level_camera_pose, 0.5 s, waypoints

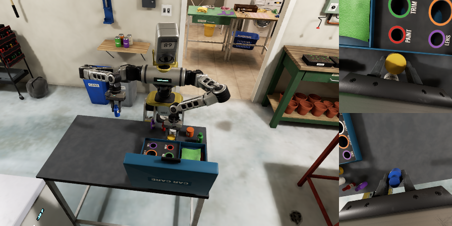R -304 847 1005, -2 97 -25, -100 0 8, 33. L 48 998 920, -7 95 -30, -97 0 24, 52. Base. Camera 1040, 2 65 76, 100 -4 0
R424712501498597475400500508033 L512749480493595470403500524052 B500500500

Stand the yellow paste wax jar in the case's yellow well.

R424712501498597475400500508029 L512746480493595470403500524047
